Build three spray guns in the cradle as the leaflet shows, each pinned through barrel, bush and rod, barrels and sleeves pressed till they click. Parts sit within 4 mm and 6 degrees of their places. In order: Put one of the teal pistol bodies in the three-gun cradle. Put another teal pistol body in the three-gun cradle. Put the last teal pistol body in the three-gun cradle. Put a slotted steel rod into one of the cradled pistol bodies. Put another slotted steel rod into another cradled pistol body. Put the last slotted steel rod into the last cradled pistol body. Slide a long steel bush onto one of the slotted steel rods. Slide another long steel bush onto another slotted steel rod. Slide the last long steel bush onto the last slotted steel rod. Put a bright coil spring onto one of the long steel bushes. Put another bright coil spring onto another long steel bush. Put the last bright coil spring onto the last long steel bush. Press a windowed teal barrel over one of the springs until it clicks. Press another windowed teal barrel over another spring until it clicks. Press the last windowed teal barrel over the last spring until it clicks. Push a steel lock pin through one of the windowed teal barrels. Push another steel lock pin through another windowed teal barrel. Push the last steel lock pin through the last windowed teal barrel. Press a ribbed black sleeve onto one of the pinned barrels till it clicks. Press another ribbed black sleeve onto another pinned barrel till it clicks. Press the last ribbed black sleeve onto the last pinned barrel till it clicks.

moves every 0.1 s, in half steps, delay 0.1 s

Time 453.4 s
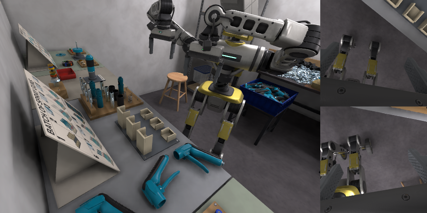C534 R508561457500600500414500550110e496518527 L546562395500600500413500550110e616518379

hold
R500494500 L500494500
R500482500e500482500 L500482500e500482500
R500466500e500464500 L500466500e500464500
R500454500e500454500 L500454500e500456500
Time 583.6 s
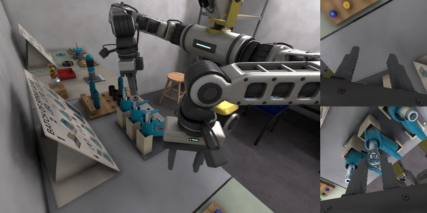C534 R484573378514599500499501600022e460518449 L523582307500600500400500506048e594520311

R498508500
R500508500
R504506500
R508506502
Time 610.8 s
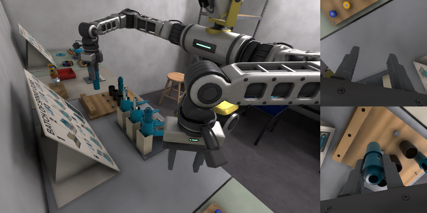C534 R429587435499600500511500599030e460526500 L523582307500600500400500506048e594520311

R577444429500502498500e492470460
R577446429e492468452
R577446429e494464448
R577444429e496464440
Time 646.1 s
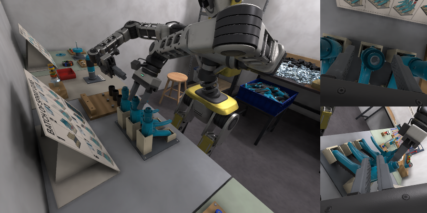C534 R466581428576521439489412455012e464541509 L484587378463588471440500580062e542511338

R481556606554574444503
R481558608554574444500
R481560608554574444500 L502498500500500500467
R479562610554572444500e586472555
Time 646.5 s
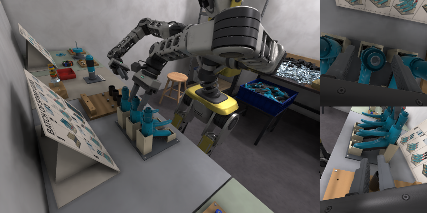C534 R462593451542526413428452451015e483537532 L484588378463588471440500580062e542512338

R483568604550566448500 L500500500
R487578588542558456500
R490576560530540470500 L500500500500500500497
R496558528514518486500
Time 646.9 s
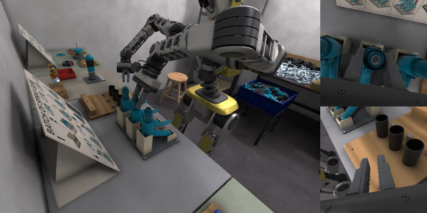C534 R458609472513547413401496484015e498532540 L484588378463588471440500580030e542512338

R500536506504504496500 L498500498500500500496
L500500498500500500509
L500500500
hold
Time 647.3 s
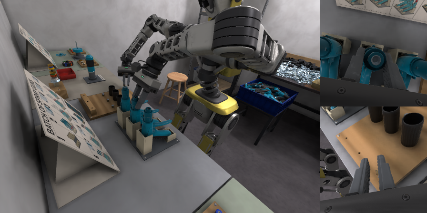C534 R458615474511550414401500488015e495532539 L484588378463588471440500580030e542512338

hold
hold
hold
R500510498 L500500500500500500514
R500520498502500500500
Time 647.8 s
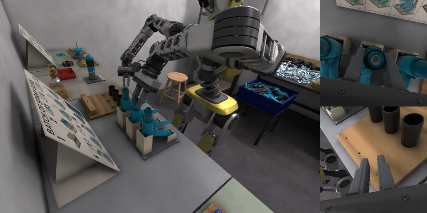C534 R458615474511550414401500488015e495532539 L484588378463588471440500580030e542512338

R500524500
R500520500 L500498500
R500512500 L500488500
R500504500500500500485 L500470498
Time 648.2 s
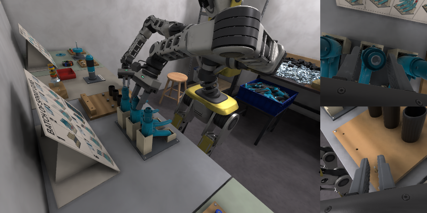C534 R458620474511550414401500488015e492534537 L484588378463588471440500580044e542512338

L502442498
L508422492e532454494
L530430468
L552452442
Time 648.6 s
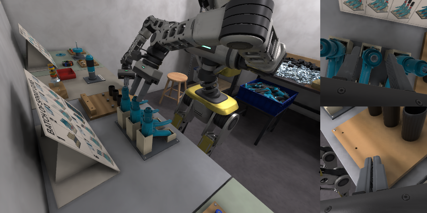C534 R458620474511550414401500488002e492534537 L485576377463588471440500580044e546505337

L559486432
L556514438
L538526460
L518526480
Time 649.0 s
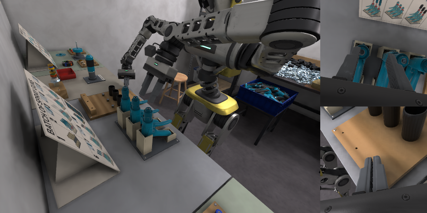C534 R458620474511550414401500488002e492534537 L497572364462588471440500580044e562503326

L506516494
hold
L500502500
hold
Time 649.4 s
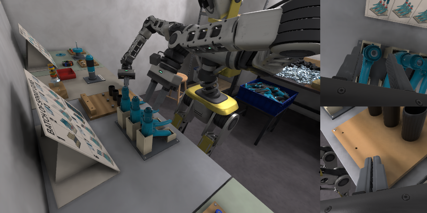C534 R458620474511550414401500488002e492534537 L500575361463588471440500580044e564505324

R500498500 L498500500
R500484500 L492504496502500500500
R500464500 L486512492
R500432500 L488518492
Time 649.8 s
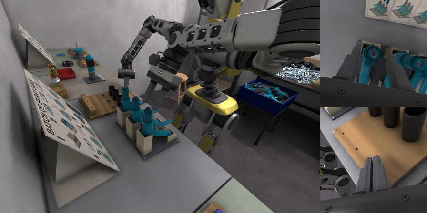C534 R458619474511550414401500488002e493534538 L499576361463588472440500580044e563506323

R502404496498498502500e558470524 L494518496
R508392472488486510500e548480518 L498510498
R516396442476470520500e516500506 L500504500500500500468
R523420410464450532500
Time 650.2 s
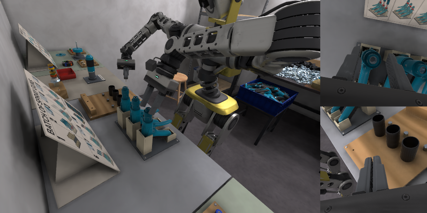C534 R459600471512548413401496484002e503528542 L497579360463588472440500580044e562508323

R529444388452438540500
R533458380448434544500
R533460380448434544500
R535462382450432544500
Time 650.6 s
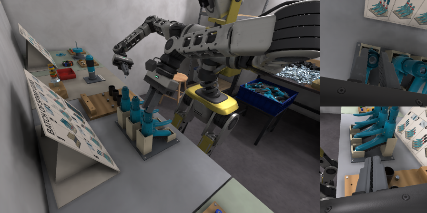C534 R464587452536529412418465455002e491534536 L497579360463588472439500580019e562507323

R533464386450434546500 L500500500500500500490
R533466388450434546500
R533468388450434544500
R531468388450434544500
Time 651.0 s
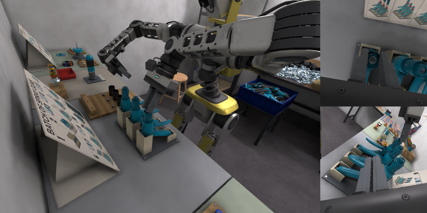C534 R473578423574517435472420447002e468541515 L497579360463588472440500580019e562507323

R529472388448434544500e441502342
R527474388448432544500e459490328
R525474388450432546500e481480322
R525474388450434546500
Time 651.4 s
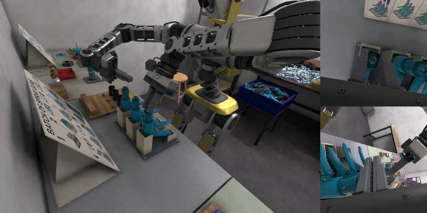C534 R479571399592527471522404482002e455542480 L497579360463588472440500580019e562508323

R523482390450436544500
R523508396454440542500
R525540410460446536500
R524576450474468522500
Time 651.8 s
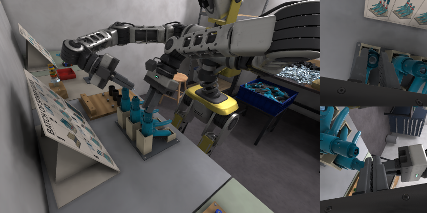C534 R484568375585552502549420534002e460537443 L497579360463588472439500580019e562508323

R522600490490490508500
R520582510498500502500
R522546512
R516520508
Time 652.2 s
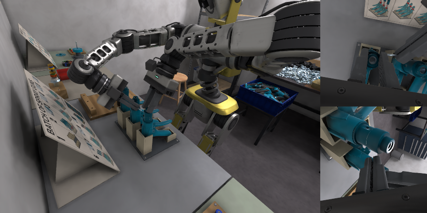C534 R489584369579561508550429550002e465543434 L497579360463588472439500580019e562508323

hold
hold
hold
R504502498500504498500
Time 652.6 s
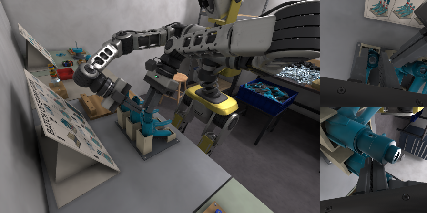C534 R491588370579561507550430550002e464544436 L497579360463588472440500580019e562508323

R508506496500508498500
R510506496500512500500
R510502494500516500500e488492518
R510500490500514500500e492490514
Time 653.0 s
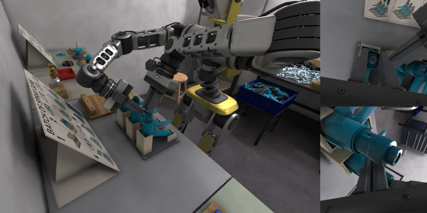C534 R493589370579561502553429546002e463545438 L497579360463588472440500580019e562508323

R510498490500510500500e496498508
R506498494
R502500498
hold
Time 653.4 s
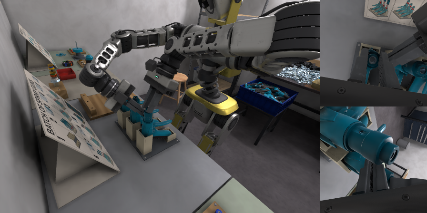C534 R495589368579561497556429543002e461544440 L497579360463588472440500580019e562508323

hold
R502500498
R504500494
R506500492
R506500492500502500500
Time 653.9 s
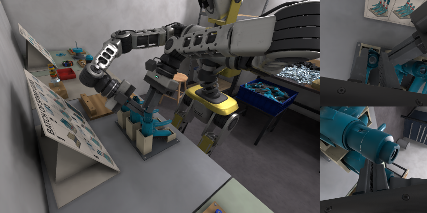C534 R495589367579561497556429543002e462544439 L497579360463588472440500580019e562508323

hold
hold
hold
R500500500500500500510
hold
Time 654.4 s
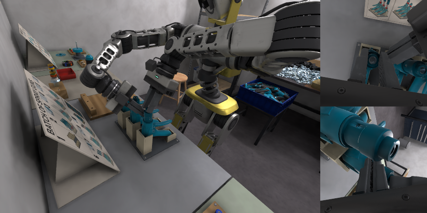C534 R496589366579561496556429542002e462544439 L497579360463588472440500580019e562508323

hold
hold
R494496500
R482486502
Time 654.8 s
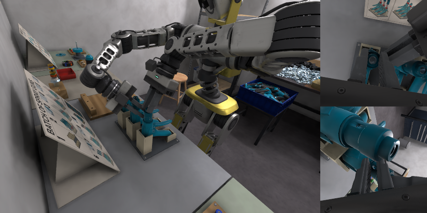C534 R496589366579561496556429542012e462544439 L497579360463588472440500580019e562508323

R466462504500498502500
R456432510500498504500
R442424530498494512504 L500500500500500500540
R424444559496488524500 L500500500500500500540
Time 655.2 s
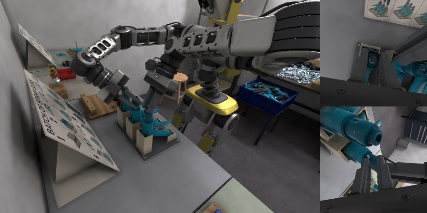C534 R488578368578563497558431543012e462539439 L497579360463588472440500580020e562508323

R415472583496482532505 L500500500500500500528
R415496597496480538500
R421518601494476540504e481468582 L500510500
R429536605494474540500e485478590 L502526502
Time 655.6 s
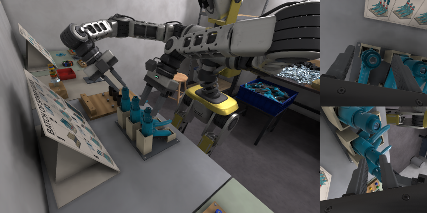C534 R469573387559581503567449554024e457530452 L497579360463588472440500580062e562508323

R443554602494472538505e489494592 L502538502500502500500
R459570600492470536500e495506598 L502542502
R473576598490468536510e501512598 L502532500
R485574600488464536500e509518606 L502514500
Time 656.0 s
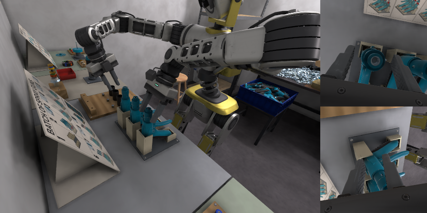C534 R459584406536593508566469569030e454528472 L497586360462588472440500580062e560511323

R495570598484460536511e519518610 L500502500500500502500
R503564592484458534500
R509554570488466526500 L500500500500500500467
R506542538492480514500
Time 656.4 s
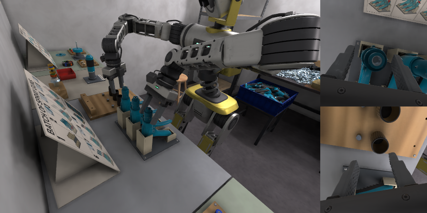C534 R457600428507600503547494588051e458532497 L498588360462588472440500580062e559512323

R502528514498492506500
R500512502
L500500500500500500497
R500500500
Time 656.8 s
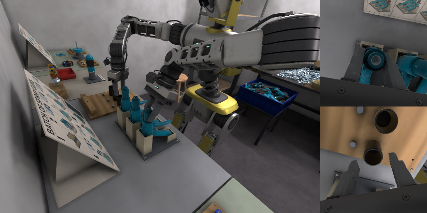C534 R457606433500600500539500592051e460534503 L498588360462588472440500580030e559512323

L500500500500500500496
L500500500500500500509
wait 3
R502508498500502500500 L500500500500500500514
R502518496498506500500
R500534498
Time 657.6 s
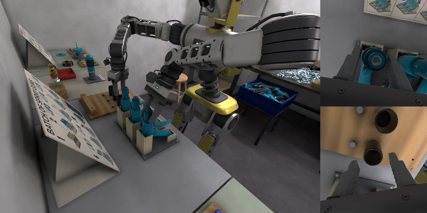C534 R458607433500600500540500592051e460534502 L498588360462588472440500580044e559512323

R500544500500504500500 L500496500
R502540500 L500484500
R500526500 L500466498
R500512500 L504434494
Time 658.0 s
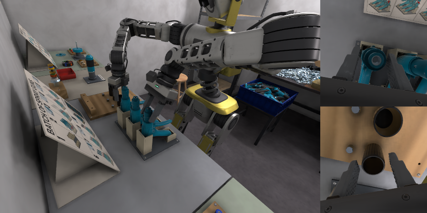C534 R458614432500600500543500590051e460537501 L498587360462588472440500580044e560511323

R500504500500500500474 L512414484502500498500
L532438452504500494500
L553478418506500490500e602506461
Re500496500 L565508399508500488500e614526459
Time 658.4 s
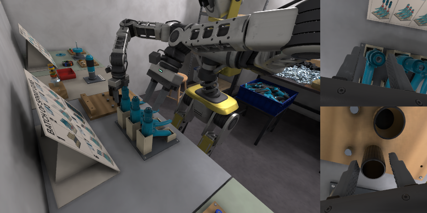C534 R458617432500600500543500590051e460538500 L501572355464589473440500580044e570505320

L567522399510500490500e616538465
L567528399508500490500
L567528399506500488500
L563526406508498488500
